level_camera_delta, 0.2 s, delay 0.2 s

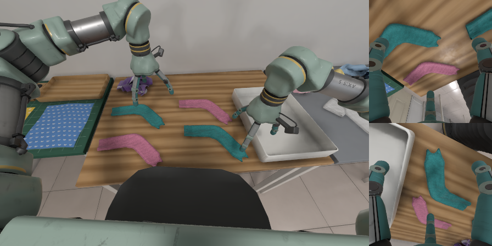R 235 406 284, 0 100 0, -100 0 5, 142, tips 0 -82 147, 71 41 147, -71 41 147. L -134 351 438, 0 100 0, 100 0 -5, 142, tips 0 82 147, 71 -41 147, -71 -41 147. Base. Head 3 52. Camera 1328, 0 79 62, 100 0 0

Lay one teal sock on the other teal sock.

R483500507500494500482t500513500i489494500m511494500 L490500503500500500482t500487500i489507500m511507500 B500500500 E500500
